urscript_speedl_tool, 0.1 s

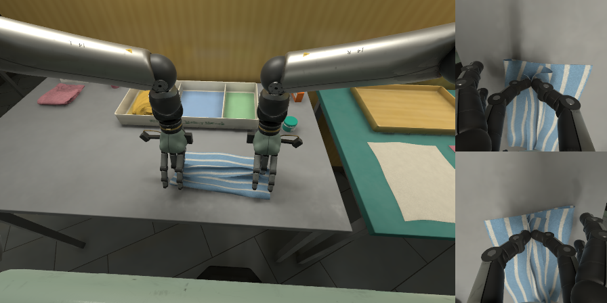R 112 520 336, -1 98 -21, -12 -21 -97, 0, tips 0 -9 145, 23 78 145, 0 7 147, -23 77 145. L -154 520 344, 0 98 -20, 11 20 97, 0, tips 0 9 145, 23 -77 146, 0 -6 147, -23 -78 145. Base. Head 3 52. Camera 559, 0 79 61, 100 0 0

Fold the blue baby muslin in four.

speedl(in_tool([-0.005, -0.008, -0.005, 0.00, 0.00, 0.00]), a=5) # right
rq_move(255) # right
set_thumb([0.000, 0.000, 0.000]) # right
set_index([0.000, 0.000, 0.000]) # right
set_middle([0.000, 0.000, 0.000]) # right
set_ring([0.000, 0.000, 0.000]) # right
speedl(in_tool([0.000, 0.000, 0.000, 0.00, 0.00, 0.00]), a=5) # left
rq_move(254) # left
set_thumb([0.000, 0.000, 0.000]) # left
set_index([0.000, 0.000, 0.000]) # left
set_middle([0.000, 0.000, 0.000]) # left
set_ring([0.000, 0.000, 0.000]) # left
set_base([0.000, 0.000, 0.00])
set_head([0.00, 0.00])
